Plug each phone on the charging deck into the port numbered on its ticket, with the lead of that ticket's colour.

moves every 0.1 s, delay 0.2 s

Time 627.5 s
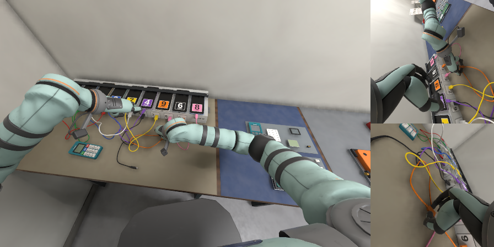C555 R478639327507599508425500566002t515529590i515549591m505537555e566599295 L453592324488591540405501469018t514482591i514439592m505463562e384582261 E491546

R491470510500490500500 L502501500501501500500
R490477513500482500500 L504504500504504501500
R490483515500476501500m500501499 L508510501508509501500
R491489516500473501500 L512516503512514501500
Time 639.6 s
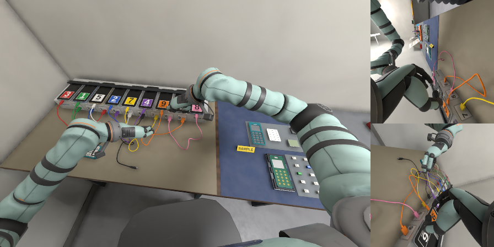C555 R499601335501595531400499506013t514521591i514558592m505536562e591571303 L464610321512569571401505512011t514477590i515443591m505463562e392604242 E491546

R527486495505498498500
R518490497503499499500
R509494498
hold
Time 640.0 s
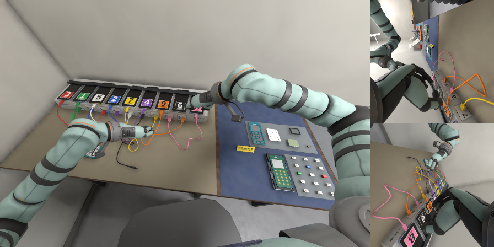C555 R515593332501591541400500503013t514521591i514558592m505536562e606564295 L464610321512569571401505512011t514477590i515443591m505463562e391604243 E491546

hold
hold
hold
B500501499
B500505492
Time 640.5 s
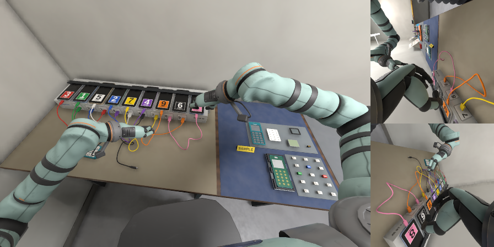C555 R518592332501591542400500503013t514521591i514558592m505536562e609563293 L464610321512569571401505512011t514477590i515443591m505463562e392604242 E491546

B501514480
B502525466
B502535453
B503542442
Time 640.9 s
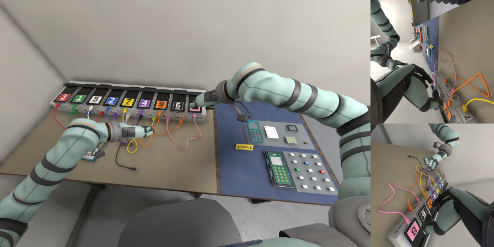C555 R517592332501591542400500503013t514521591i514558592m505536562e607563294 L463610321512569571401505512011t514477590i515443591m505463562e391604241 E491546

B505547434
B505550430
B505551428
B505549430
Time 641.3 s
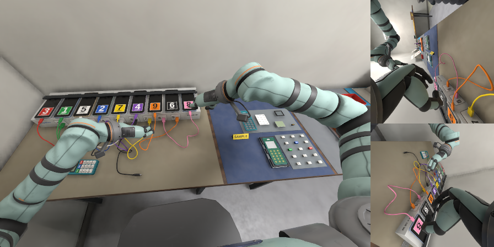C555 R517592332501591542400500503013t514521591i514558592m505536562e609563297 L463610321512569571401505512011t514477590i515443591m505463562e393604240 E491546

B505546435
B504541443
B502534453
B501524466
